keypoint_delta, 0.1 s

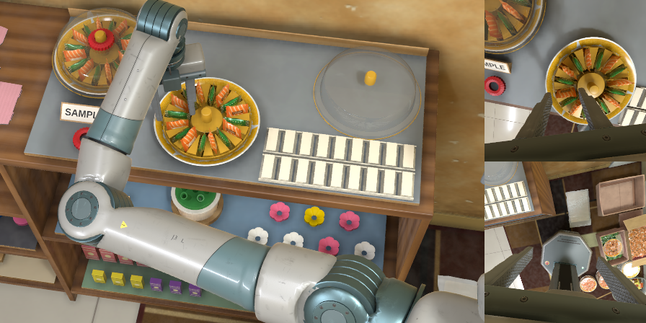R 426 1068 575, 0 100 0, 88 0 -47, 128. L -147 1292 885, 0 100 0, 98 0 20, 54. Base. Camera 2213, -1 86 51, 100 1 0

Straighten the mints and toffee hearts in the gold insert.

R500500500 L500500497500501504501501499 B500500500
